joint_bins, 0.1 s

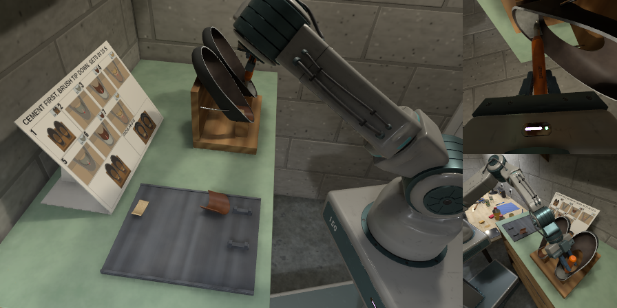R joints 27 57 -68 98 78 23 -15, 223 -655 208, -12 -71 -70, 94 -31 16, 25. Torso joints 554. Camera 501 311 665, -17 -73 -66, -98 19 4

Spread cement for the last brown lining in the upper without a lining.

129 125 130 131 131 126 122 3 128
